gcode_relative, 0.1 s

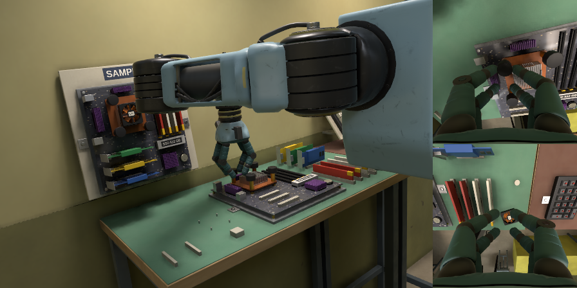R 385 -326 126, 0 0 -100, 0 -100 0, 16, tips 19 -16 131, 19 16 131, -19 16 131, -19 -17 131. L 494 67 73, 0 0 -100, -21 -98 0, 22, tips 19 19 131, 19 -19 132, -19 -17 131, -19 17 131. Base. Camera -227 592 350, 82 -54 -22, -57 -82 -11

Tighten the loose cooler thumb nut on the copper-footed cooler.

T2 M100 (middle) 0.0 1.3 0.0
T2 M100 (ring) 0.0 -1.3 0.0
